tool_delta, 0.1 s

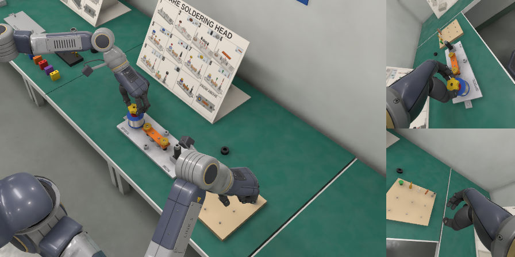R 97 906 587, 0 100 0, 88 0 48, 29, tips 15 24 125, 24 69 125, 6 69 125, -10 40 66, -21 39 59. L -191 1006 993, -1 100 0, -80 0 61, 29, tips 15 -23 124, 24 -67 126, 5 -67 126, -10 -43 56, -22 -42 51. Base. Camera 1097, 0 74 67, 100 0 0

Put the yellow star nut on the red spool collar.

R500500500500500500501t500500500i500500500m500500500r500501499l500500500 L502501501499499552485t502483496i499510498m500509497r500501500l500500500 B500500500
